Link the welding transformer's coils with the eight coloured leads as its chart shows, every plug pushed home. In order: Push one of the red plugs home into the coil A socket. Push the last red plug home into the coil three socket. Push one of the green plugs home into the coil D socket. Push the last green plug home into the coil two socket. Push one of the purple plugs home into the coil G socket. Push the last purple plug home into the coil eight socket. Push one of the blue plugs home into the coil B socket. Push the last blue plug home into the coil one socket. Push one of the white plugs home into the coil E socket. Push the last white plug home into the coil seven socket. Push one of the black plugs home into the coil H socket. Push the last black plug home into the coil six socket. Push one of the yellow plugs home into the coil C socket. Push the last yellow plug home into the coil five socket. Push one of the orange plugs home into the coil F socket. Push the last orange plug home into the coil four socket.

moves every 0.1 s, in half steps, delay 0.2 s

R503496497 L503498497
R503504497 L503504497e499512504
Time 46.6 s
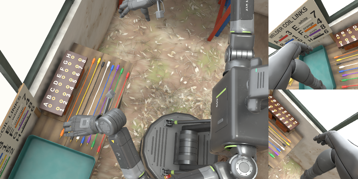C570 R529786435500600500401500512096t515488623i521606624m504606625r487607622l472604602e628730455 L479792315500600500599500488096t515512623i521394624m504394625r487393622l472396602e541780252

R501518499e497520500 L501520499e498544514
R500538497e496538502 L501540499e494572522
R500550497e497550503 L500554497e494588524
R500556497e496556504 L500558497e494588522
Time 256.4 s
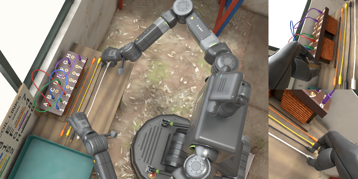C570 R503868415500600501406500533006t515532625i516562625m506544574r490540566l479539559e587796453 L467843330458590510534526409007t515469625i516438625m506456574r490460566l479461559e523813231

L514524494503462479500
L512524492503462479500
L514524494505464480500
L514526491503464481500e497514516
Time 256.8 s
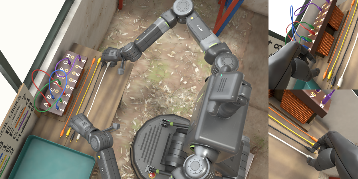C570 R503868415500600501406500533006t515532625i516562625m506544574r490540566l479539559e587796453 L470848329471596502561521424007t515469625i516438625m506456574r490460566l479461559e523817234

L515526492503464481500
L512528492503462479500
L512526492503464479500
L512528492503464479500
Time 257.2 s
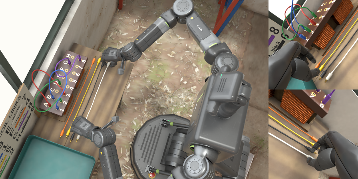C570 R503868415500600501406500533006t515532625i516562625m506544574r490540566l479539559e587796453 L473854327484599500580513442007t515469625i516438625m506456574r490460566l479461559e522820237

L507534493503466481500
L500542497502468483500
L489550501502478489500
L481546507
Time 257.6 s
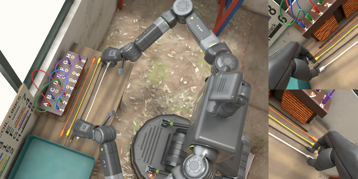C570 R503868415500600501406500533006t515532625i516562625m506544574r490540566l479539559e587796453 L475860326496600500592504460007t515469625i516438625m506456574r490460566l479461559e522825241

L483532504
hold
hold
hold
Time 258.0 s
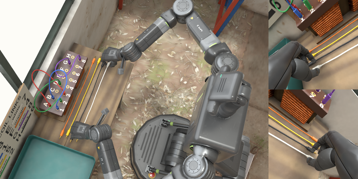C570 R503868415500600501406500533006t515532625i516562625m506544574r490540566l479539559e587796453 L472868327500600500594500467007t515469625i516438625m506456574r490460566l479461559e523827244

hold
R500498500
hold
L500498497
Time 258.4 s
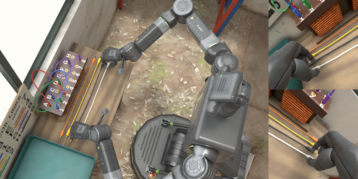C570 R503868415500600501406500533006t515532625i516562625m506544574r490540566l479539559e587796453 L472868327500600500594501467007t515469625i516438625m506456574r490460566l479461559e523827244

hold
hold
hold
R494514500 L499514501
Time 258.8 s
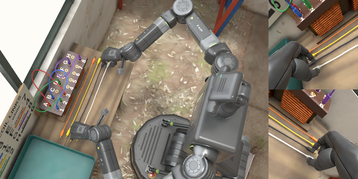C570 R503868415500600501406500533006t515532625i516562625m506544574r490540566l479539559e587796453 L472868326500600500594501467007t515469625i516438625m506456574r490460566l479461559e523827244

R489528501 L496528504
R490534502 L496534504499500499500
R496528502 L497528503
R499524501 L500522500
R504520498t500503500i500498500 L506518500t500496500i500503500
